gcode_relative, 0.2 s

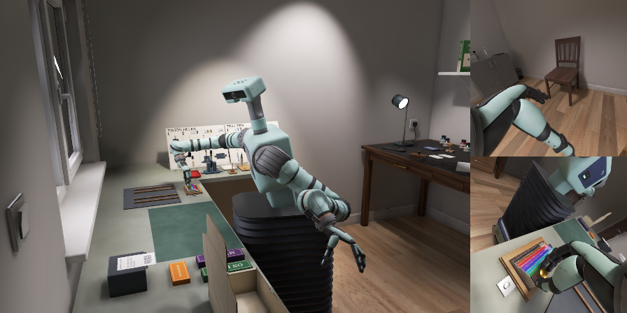R 425 -444 45, 0 0 -100, -40 92 0, 20, tips 12 23 105, 21 56 106, 6 56 105. L -48 627 117, 23 52 -82, 91 -42 -2, 81, tips 13 10 103, 18 -89 104, 3 -90 105. Base. Camera 316 1463 649, -9 -97 -24, -100 9 -2

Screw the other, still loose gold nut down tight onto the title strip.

T1 G91 G1 X-0.3 Y0.6 Z-0.4 A0.0 B0.0 C0.0 S9.8
T1 M100 (thumb) 0.0 4.6 0.0
T1 M100 (index) -0.1 -4.7 0.0
T1 M100 (middle) 0.0 -4.6 0.6
